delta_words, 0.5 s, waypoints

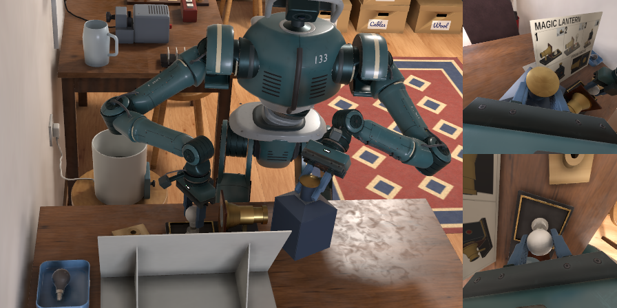R -3 1224 1496, 0 100 0, -59 0 81, 43. L 265 1068 1430, -47 56 -68, -83 -1 56, 35. Base. Camera 1314, 4 56 83, 100 -8 0

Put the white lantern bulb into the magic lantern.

R down 2 cw 34 close 4 L up 1 tipaway 0 close 35 B500500500
